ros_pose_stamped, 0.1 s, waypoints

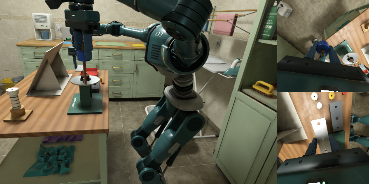R 525 -214 167, -1 0 -100, -100 -3 1, 40. L 421 318 356, 1 0 -100, 62 -79 0, 39. Base. Camera 343 859 469, -16 -90 -40, -99 15 6
right_pose: {position: {x: 0.5250, y: -0.2136, z: 0.1673}, orientation: {x: 0.718, y: -0.696, z: -0.004, w: 0.003}}
right_gripper: {position: 0.0397}
left_pose: {position: {x: 0.4213, y: 0.3177, z: 0.3561}, orientation: {x: -0.945, y: -0.326, z: -0.005, w: 0.000}}
left_gripper: {position: 0.0386}
base: {forward: 0.0000, left: 0.0000, turn_left: 0.000}

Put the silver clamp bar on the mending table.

right_pose: {position: {x: 0.5296, y: -0.2270, z: 0.0977}, orientation: {x: 0.717, y: -0.697, z: -0.005, w: 0.003}}
right_gripper: {position: 0.0015}
left_pose: {position: {x: 0.4208, y: 0.3182, z: 0.3560}, orientation: {x: -0.947, y: -0.323, z: -0.005, w: -0.001}}
left_gripper: {position: 0.0000}
base: {forward: -0.0003, left: 0.0000, turn_left: 0.000}
